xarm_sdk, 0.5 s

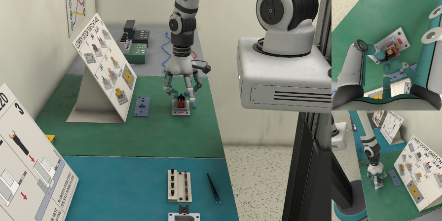R 335 -258 869, 0 1 -100, 99 13 0, 23, tips 0 -19 132, 112 -36 130, 12 16 132, -11 16 132, -111 -36 131. Camera 233 1071 1442, 10 -90 -43, -99 -12 1
arm.set_servo_cartesian([335.0, -257.7, 869.1, -179.8, -0.4, 97.4])
arm.set_gripper_position(125)
arm.move_thumb(0.0, -19.3, 132.0)
arm.move_index(112.3, -36.5, 129.7)
arm.move_middle(11.9, 15.9, 132.1)
arm.move_ring(-11.3, 16.1, 132.3)
arm.move_little(-110.6, -35.9, 130.9)

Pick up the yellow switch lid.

arm.set_servo_cartesian([334.1, -256.9, 891.3, -179.8, -0.5, 97.4])
arm.set_gripper_position(127)
arm.move_thumb(0.0, -18.6, 132.0)
arm.move_index(111.6, -36.1, 130.3)
arm.move_middle(11.8, 15.8, 132.1)
arm.move_ring(-11.3, 16.3, 132.2)
arm.move_little(-112.8, -37.1, 129.4)
